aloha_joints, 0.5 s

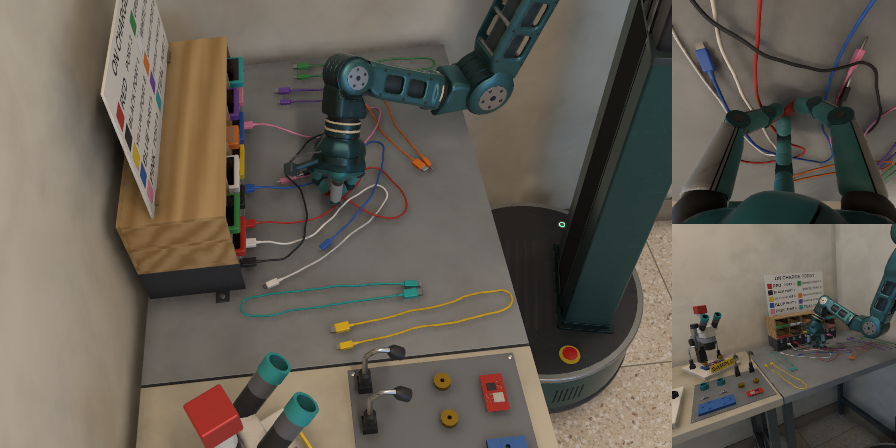R joints -26 14 105 29 -97 119, 433 211 35, 14 -9 -99, 7 -99 10, 12, tips 0 -10 153, 20 11 154, -9 5 153. Torso joints 620. Base. Camera 245 1081 1058, 13 -61 -78, -99 -14 -6
[-0.462, 0.248, 1.833, 0.508, -1.701, 2.070, 0.08, 0.000, -0.010, 0.153, 0.020, 0.011, 0.154, -0.009, 0.005, 0.153, 0.620, 0.000, 0.000, 0.000]

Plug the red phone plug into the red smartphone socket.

[-0.462, 0.248, 1.833, 0.508, -1.701, 2.070, 0.00, 0.000, -0.002, 0.149, 0.012, 0.007, 0.154, -0.005, 0.003, 0.151, 0.620, 0.000, 0.000, 0.000]
